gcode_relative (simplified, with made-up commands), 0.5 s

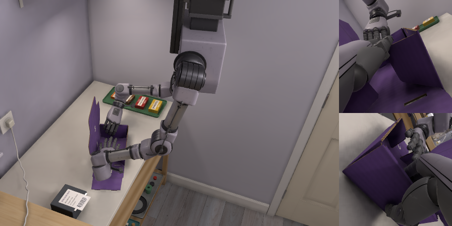R 406 -95 29, 32 20 -92, -9 98 18, 19, tips 16 33 123, 22 67 126, 5 67 125, -12 66 121, -31 62 109. L 368 81 5, -6 -50 -86, -11 86 -49, 27, tips 49 -106 75, 30 -143 97, 5 -153 102, -20 -145 97, -44 -120 88. Base. Camera 112 1337 1380, -1 -77 -64, -100 -5 7

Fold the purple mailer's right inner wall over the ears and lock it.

T1 G91 G1 X-0.1 Y-0.4 Z-1.0 A-1.4 B0.3 C-0.6 S0.6
T1 M100 (thumb) 0.1 1.5 -1.1
T1 M100 (index) 0.1 -2.3 -1.2
T1 M100 (middle) 0.0 -1.4 -1.0
T1 M100 (ring) 0.0 -2.1 -0.8
T2 G91 G1 X0.0 Y0.0 Z0.0 A0.0 B0.0 C0.0 S29.4
T2 M100 (thumb) 1.3 1.1 -0.7
T2 M100 (little) -0.7 -3.2 -3.2
